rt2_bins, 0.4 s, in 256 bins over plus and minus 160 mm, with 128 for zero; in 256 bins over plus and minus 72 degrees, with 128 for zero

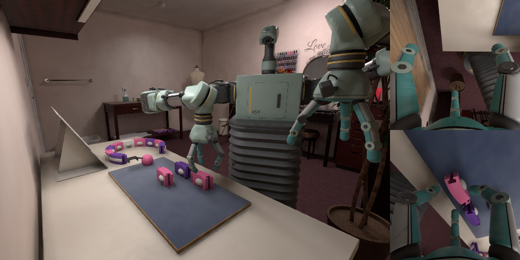R 437 -188 88, 0 0 -100, 6 -100 0, 63, tips 0 -40 147, 34 20 147, -34 20 146. L 547 145 232, 0 0 -100, 0 -100 0, 142, tips 0 82 147, 71 -41 147, -71 -41 147. Base. Camera 1026 6 356, -91 -35 -22, -35 94 -2

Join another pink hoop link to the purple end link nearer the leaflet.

0 127 128 110 128 128 128 141 128 128 128 128 128 128 128 128 128 128 128 128 128 128 128 0 128 128 128 128 128 128 128 128 128 128 128 128
